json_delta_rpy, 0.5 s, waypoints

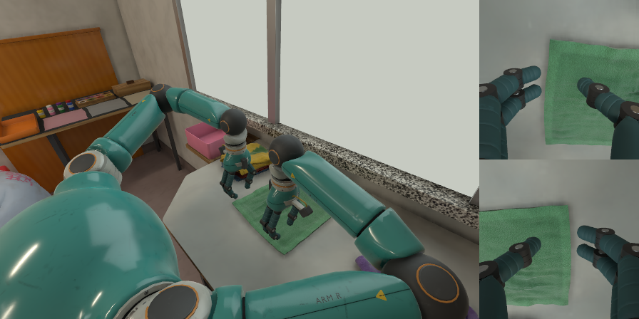R 432 -121 90, 0 1 -100, -100 6 0, 39, tips 0 -29 146, 12 28 147, -12 28 147. L 449 74 89, 0 0 -100, 100 -5 0, 40, tips 0 29 146, 12 -28 147, -12 -27 147. Base. Camera 106 -402 598, 49 67 -56, 77 -63 -8

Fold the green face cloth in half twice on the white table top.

{"right": {"position": {"x": -2.4, "y": 4.8, "z": -69.6}, "rotation": {"roll": 0.0, "pitch": 0.0, "yaw": 2.2}, "thumb": {"thumb_x": 0.0, "thumb_y": 0.8, "thumb_z": 0.0}, "index": {"index_x": 0.0, "index_y": -0.7, "index_z": -0.1}, "middle": {"middle_x": 0.0, "middle_y": 0.2, "middle_z": 0.0}}, "left": {"position": {"x": 0.1, "y": 3.1, "z": -69.0}, "rotation": {"roll": 0.1, "pitch": 0.1, "yaw": -1.5}, "grip": 0.32, "thumb": {"thumb_x": 0.0, "thumb_y": 0.1, "thumb_z": 0.0}, "index": {"index_x": 0.0, "index_y": 0.7, "index_z": -0.1}, "middle": {"middle_x": 0.0, "middle_y": 0.7, "middle_z": -0.1}}, "base": {"forward": 0.2, "left": 0.0, "turn_left": 0.0}}
